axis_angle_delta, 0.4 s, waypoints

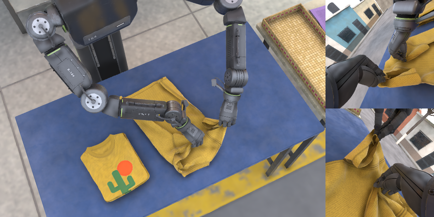R 568 130 814, 4 2 -100, 89 45 5, 0, tips 12 44 103, 19 40 105, 1 45 107, -11 39 102, -23 40 92. L 583 236 890, 9 -9 -99, -70 70 -12, 0, tips 13 -35 104, 18 -44 106, 3 -38 106, -10 -38 102, -23 -40 91. Base. Camera 1015 -224 2268, -40 19 -90, 50 86 -4

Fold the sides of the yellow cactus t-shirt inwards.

right position: 0.3 0.8 -0.3; rotation: -0.04 0.04 -1.00 1.5; thumb: 0.7 3.7 -2.8; index: -0.5 -2.4 -1.5; middle: 0.4 -1.7 -1.0; ring: 0.0 0.0 0.0; little: 0.0 0.1 0.0
left thumb: 0.7 -4.0 -2.9; index: -0.4 2.7 -1.5; middle: 0.3 1.3 -0.9; ring: 0.0 0.0 0.0
